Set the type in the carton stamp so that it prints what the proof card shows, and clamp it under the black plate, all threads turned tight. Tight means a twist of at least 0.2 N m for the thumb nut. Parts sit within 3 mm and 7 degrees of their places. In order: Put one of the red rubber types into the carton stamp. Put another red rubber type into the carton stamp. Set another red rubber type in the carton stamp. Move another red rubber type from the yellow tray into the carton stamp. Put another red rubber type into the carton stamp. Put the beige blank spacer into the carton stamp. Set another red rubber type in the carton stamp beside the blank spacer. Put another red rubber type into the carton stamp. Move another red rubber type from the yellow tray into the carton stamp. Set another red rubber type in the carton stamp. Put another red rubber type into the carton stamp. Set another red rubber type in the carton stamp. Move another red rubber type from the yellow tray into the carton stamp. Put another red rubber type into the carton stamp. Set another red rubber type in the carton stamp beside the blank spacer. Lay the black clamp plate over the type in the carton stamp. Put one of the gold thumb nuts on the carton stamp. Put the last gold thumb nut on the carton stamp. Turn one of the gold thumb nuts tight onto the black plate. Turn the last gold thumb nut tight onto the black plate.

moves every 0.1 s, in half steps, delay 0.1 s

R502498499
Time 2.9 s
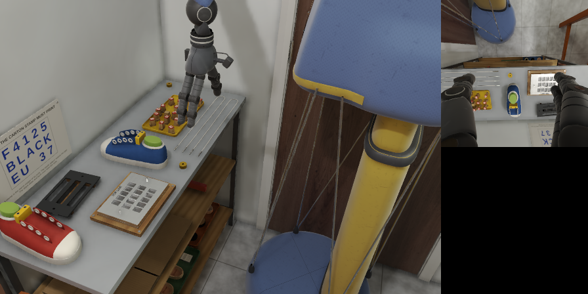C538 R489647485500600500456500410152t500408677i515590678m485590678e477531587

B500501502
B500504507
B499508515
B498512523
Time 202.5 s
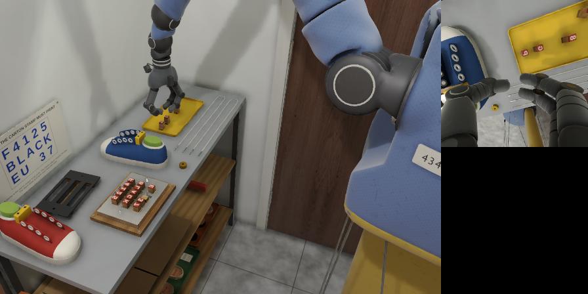C538 R453689544499600500568501573015t500481659i515518660m485518660e508506511

R499496631502512499500
R499498631502512499500
R500498627502512499500
R499500614502510499500
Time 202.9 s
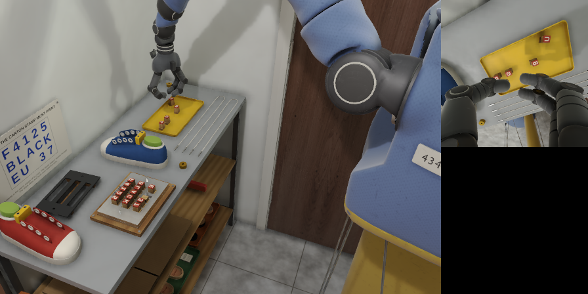C538 R453689573499600499574501567015t500481659i515518660m485518660e508513519

R500506599502510499500
R501522579502508499500
R501540558500506500500
R499556537
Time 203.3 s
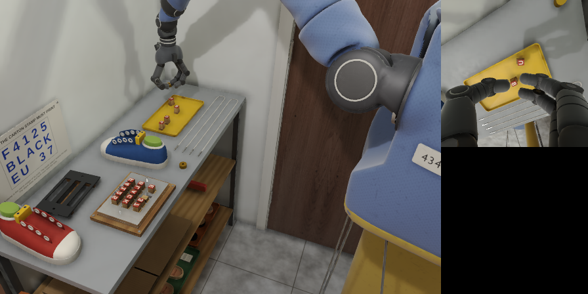C538 R453692592500600499578501562015t500481659i515518660m485518660e507523527

R500562522503502501500
R501550508
R501528502
R501510497
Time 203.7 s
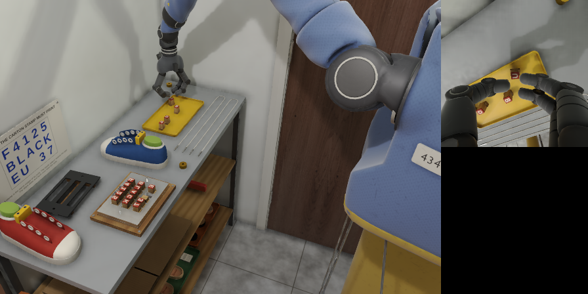C538 R452704597500600499579501561015t500481659i515518660m485518660e503534533

hold
hold
hold
hold
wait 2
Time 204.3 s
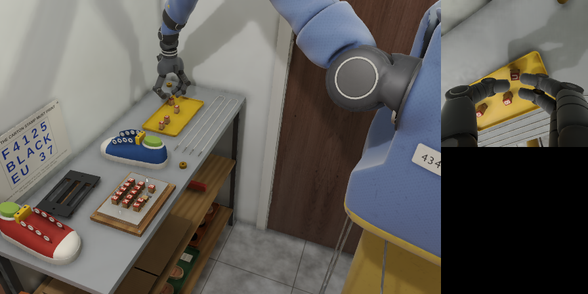C538 R452705597500600500579500561015t500481659i515518660m485518660e503535533

R500496496
hold
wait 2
R502504499
R502514499
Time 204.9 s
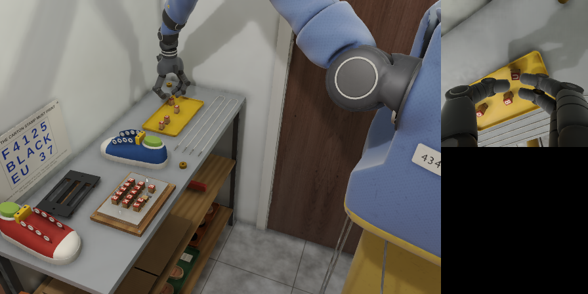C538 R452705597500600500579500561015t500481659i515518660m485518660e503535533

R501518497
R501516497
R502508499
R504502499t500503500i500496500m500497500
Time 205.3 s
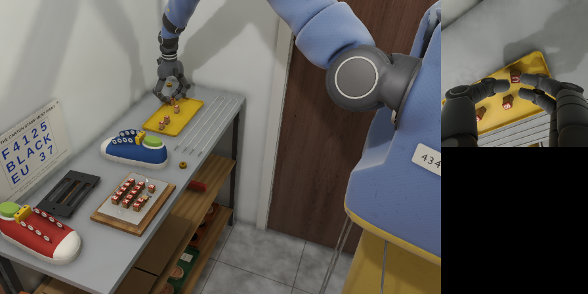C538 R452709597500600499579500561015t500481659i515518660m485518660e502538534

Rt500503499i500498499m500498499
Rt500503500i500497500m500497500
Rt500502499i500498499m500498499
R499494498t500503498i500497498m500498499
